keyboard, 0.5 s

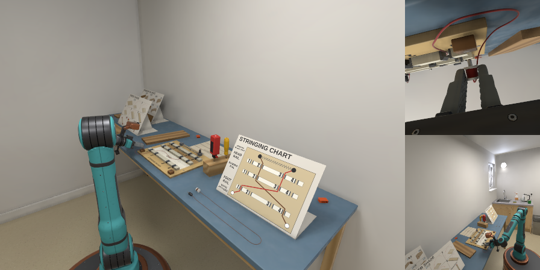R -399 600 1357, 69 42 58, -64 0 77, 17. Base. Camera 662, 1 36 93, 100 -2 0

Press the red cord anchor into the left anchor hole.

> d1 f6 w1 k1 j1 x17
